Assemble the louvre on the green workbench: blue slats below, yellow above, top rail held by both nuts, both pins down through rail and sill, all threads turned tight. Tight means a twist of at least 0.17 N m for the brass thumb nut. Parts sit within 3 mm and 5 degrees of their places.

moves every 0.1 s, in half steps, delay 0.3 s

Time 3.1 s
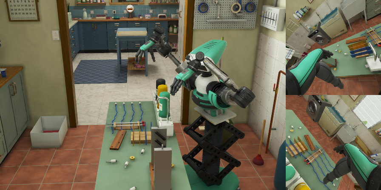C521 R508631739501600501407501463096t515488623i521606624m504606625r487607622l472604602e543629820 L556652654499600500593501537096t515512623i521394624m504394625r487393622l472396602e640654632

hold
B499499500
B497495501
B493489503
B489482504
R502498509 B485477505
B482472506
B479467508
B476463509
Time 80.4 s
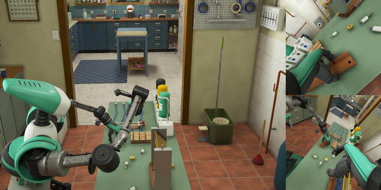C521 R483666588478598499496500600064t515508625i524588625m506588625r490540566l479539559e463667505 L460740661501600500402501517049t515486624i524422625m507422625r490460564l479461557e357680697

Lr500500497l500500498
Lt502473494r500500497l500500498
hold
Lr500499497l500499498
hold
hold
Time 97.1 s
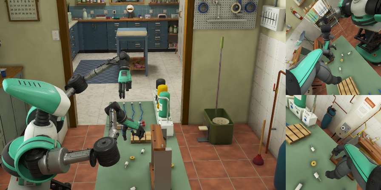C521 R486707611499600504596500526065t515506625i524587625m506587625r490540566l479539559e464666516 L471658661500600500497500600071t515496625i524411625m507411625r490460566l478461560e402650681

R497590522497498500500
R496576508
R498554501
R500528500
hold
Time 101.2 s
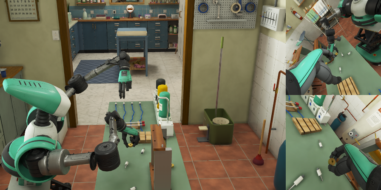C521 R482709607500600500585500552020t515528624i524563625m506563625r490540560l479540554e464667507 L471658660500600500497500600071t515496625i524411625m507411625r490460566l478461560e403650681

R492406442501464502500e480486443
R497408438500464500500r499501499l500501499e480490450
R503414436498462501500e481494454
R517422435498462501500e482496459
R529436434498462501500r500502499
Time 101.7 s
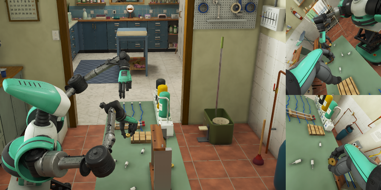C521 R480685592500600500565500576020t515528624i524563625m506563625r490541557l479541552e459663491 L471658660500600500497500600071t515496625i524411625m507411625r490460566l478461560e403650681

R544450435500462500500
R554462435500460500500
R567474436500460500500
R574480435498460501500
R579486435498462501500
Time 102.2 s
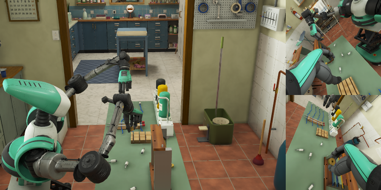C521 R489670575500600500536500593020t515528624i524563625m506563625r490543556l478542551e456664483 L471658660500600500497500600071t515496625i524411625m507411625r490460566l478461560e403650681

R580486436499462498500
R580486436499462498500
R578486437499462498500
R572494442499464498500
R562502449499468498500
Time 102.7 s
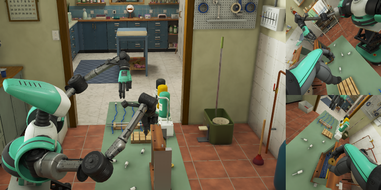C521 R509666559499600500503500600020t515528624i524563625m506563625r490543556l478542551e458664490 L471658660500600500497500600071t515496625i524411625m507411625r490460566l478461560e403650681

R546516464499478498500
R525532479499488498500
R510534490
hold
R500502500499500498500
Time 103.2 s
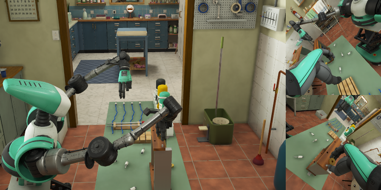C521 R522669548499600501479499598020t515528624i524563625m506563625r490543556l478542551e461659504 L471658661500600500497500600071t515496625i524411625m507411625r490460566l478461560e403650681

hold
R498498501
R500502500
R499510498e498504487
R497516500
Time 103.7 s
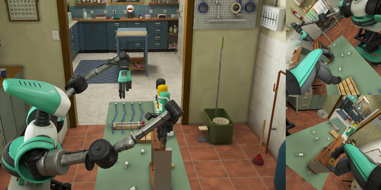C521 R523671548500600500479500598020t515528624i524563625m506563625r490543556l478542551e461660503 L471658661500600500497500600071t515496625i524411625m507411625r490460566l478461560e403650681

R497514500
R500512500
R500512500
R500510500
Rt502516495i498491497
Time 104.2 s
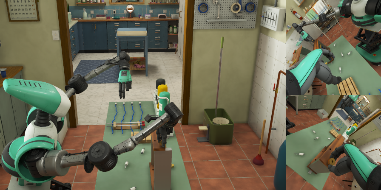C521 R523674548500600500479500598020t515528624i524563625m506563625r490543556l478542551e461662500 L471658660500600500497500600071t515496625i524411625m507411625r490460566l478461560e403650681

hold
hold
R500502500500540500500
R500502500500582500500
R499502498503602500500e464524397
R499502498503604500500
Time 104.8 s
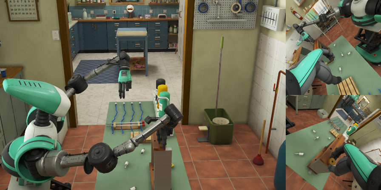C521 R523676548500600500480500598020t516528624i523563625m506562625r490543556l478542551e461664496 L471658661500600500497500600071t515496625i524411625m507411625r490460566l478461560e403650681

R499504498503604500500
R497504500500604500500
R497504500500604500500e485484479
R500504500500604500500
R500504500500604500500
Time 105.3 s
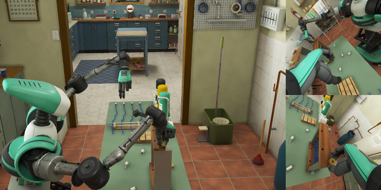C521 R523676548500600501563500578020t515528624i523563625m506563625r490543556l478542551e453667478 L471658661500600500497500600071t515496625i524411625m507411625r490460566l478461560e402650681

R500504500500604500500e514470532
R499504498501606502500
R499502498498598501500
R498504501498564501500
R498502501498528501500
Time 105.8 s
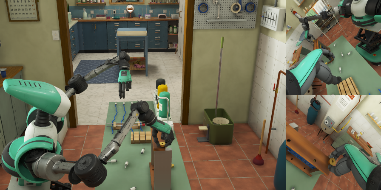C521 R523676547500600501600500498020t515528624i523563625m506563625r490543556l478542551e454660482 L471658660500600500497500600071t515496625i524411625m507411625r490460566l478461560e403650681

hold
hold
R502502499t501512497i499493498m500494498
R503502498t500504499i500498499m500498499
R509500496t500499500i500501500m500501500e498494501
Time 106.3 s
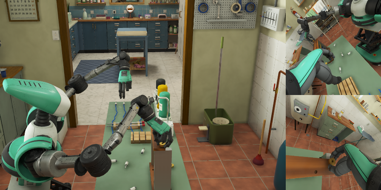C521 R523676547500600501592500461020t516528624i523563625m506563625r490543556l478542551e456658488 L471658660500600500497500600071t515496625i524411625m507411625r490460566l478461560e403650681

R516496495498498501500t500499500i500502500m500502500
R526494505498484501500t500500499i500503500m500503500
R535496514500470500500t500502499i500503500m500503500
R539496516499462498500t501501499i500507500m500507500r500499501l500499501
R534498510499460498500t500500499i500510500m500511500r500500503l500498504
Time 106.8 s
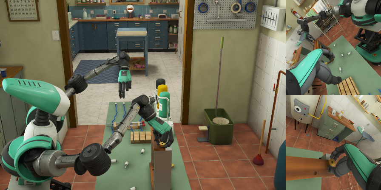C521 R525675548499600500594501465030t515519625i523565625m506564625r490543556l478542551e456657489 L471658661501600500497500600071t515496625i524411625m507411625r490460566l478461560e402649681

R530498500500458500500t498500499r500499504l500499503
R523500491500458500500t497499500i500505500r500498507l501498504
R515500484500458500500t496500500l501498503
R505500479500458500500t492501500r500500503l501499503
R495500476500458500500t488499500r500500502
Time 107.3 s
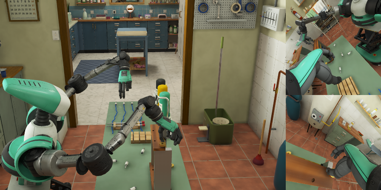C521 R533675551500600500600500499046t521515624i524575625m506576625r490542560l478540555e457660489 L471658661500600500497500600071t515496625i524411625m507411625r490460566l478461560e402649681

R485500476500458500500t486494500r500500502l500500502e487512465
R472502486500458500500t488488501e484508465
R466502500500458500500t493486501l500500501
R466496515502458499500t499490501l500501501
R473500520500460500500t505499500
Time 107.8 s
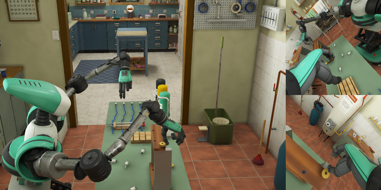C521 R533675547500600500595500530037t512524623i524576625m506576625r490541565l479538558e455663482 L472658660500600500497500600071t515496625i524411625m507411625r490460566l478461560e403650681

R483500515500474500500t507504500
Rt506505500
Rt505506500
Rt504506500
R499498506501500502500t504507500
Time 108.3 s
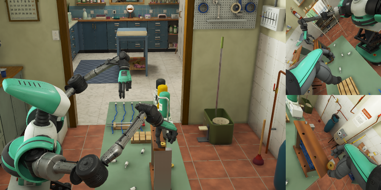C521 R526675549500600500582500557048t512513624i524576625m506576625r490541565l478539560e454664480 L472658660500600500497500600071t515496625i524411625m507411625r490460566l478461560e403650681

R497498517500492500500t504507500
R496498528500484500500t504508500
R502500533500478500500t504509500
R511500532500478500500t502511500
R521500522500478500500
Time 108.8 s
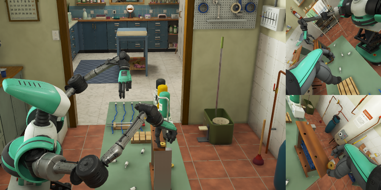C521 R525675551500600500580500560048t515513624i524576625m506576625r490541565l478539560e454665481 L471658660500600500497500600071t515496625i524411625m507411625r490460566l478461560e403650681

R526500511500478500500t497507499
R523502498500478500500t496503499
R519500489500478500500t495500499
R510500480500478500500t496497500
R501500477500478500500t496495500
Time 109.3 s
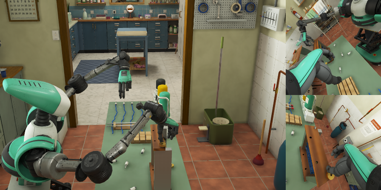C521 R529675557500600500567500575037t518524624i524576625m506576625r490541566l478539560e458665488 L471658661500600500497500600071t515496625i524411625m507411625r490460566l478461560e402650681

R488502477500478500500t497493501
R478502477500478500500t499490501
R468500484500478500500t501488501
R462500496500478500500t504487501
R461498511500478500500t507491501
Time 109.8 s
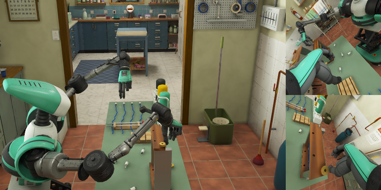C521 R530675552500600500551500586034t511526623i524576625m506576625r490541566l478539560e458666487 L472658661500600500497500600071t515496625i524411625m507411625r490460566l478461560e402650681

R468498521500478500500t508496501
R480498530500478500500t506501501e504496512
R491500532498478501500t504503501e507490522
R503500528500478503500t501505500
R512502523501478502500t499508500
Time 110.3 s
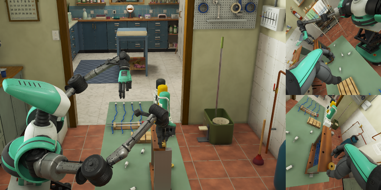C521 R522675553500600501533499594051t516510624i524576625m506576625r490541566l478539560e458667486 L471658660500600500497500600071t515496625i524411625m507411625r490460566l478461560e402650681

R521500515500478500500t497509500
R524500502499478498500t493509499
R524502489500478500500t491507499
R523502481500478500500t489500499
R526502481500478500500t491496500
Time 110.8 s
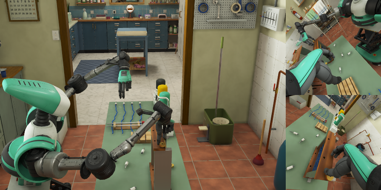C521 R523675559499600500514500599044t526517625i524576625m506576625r490541566l478539560e461665496 L471658661501600500497500600071t515496625i524411625m507411625r490460566l478461560e402650681

R527500485500478500500t493493501
R512498479500476500500t498494501
R492498466499476498500t502497500
R471498457499478498500t503498500
R456500458500480500500t503499500
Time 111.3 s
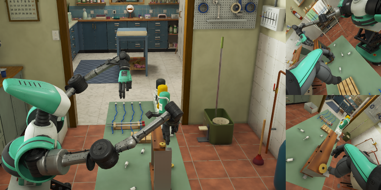C521 R529676556499600501495499600041t511520624i524576625m506576625r490541566l478539560e462660509 L472658660500600500497500600071t515496625i524411625m507411625r490460566l478461560e403650681

R465500473500488500500
hold
hold
R500500503
Rt500503500i500498500m500498500
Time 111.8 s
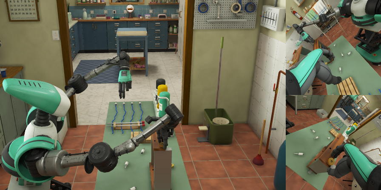C521 R523675547500600500479500598044t515517624i524576625m506576625r490541566l478539560e461663499 L471658660500600500497500600071t515496625i524411625m507411625r490460566l478461560e402650681

R499498498t500505500i500496500m500496500
R498498501m500496500
Rt500504500i500496500m500496500
R500500503t500504500i500496500m500496500
Rm500496500
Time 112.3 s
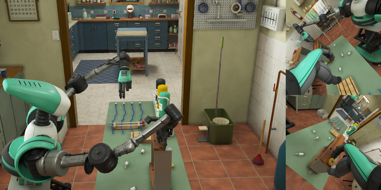C521 R523675547500600500479500598038t515520624i524573625m506573625r490541566l478539560e461663500 L471658660500600500497500600071t515496625i524411625m507411625r490460566l478461560e402650681

Rt500504500i500496500m500496500
Rt500504500i500496500m500496500
Rt500504500m500496500
Rt500499500i500496500m500496500
R500500500500506500500i500496500m500496500
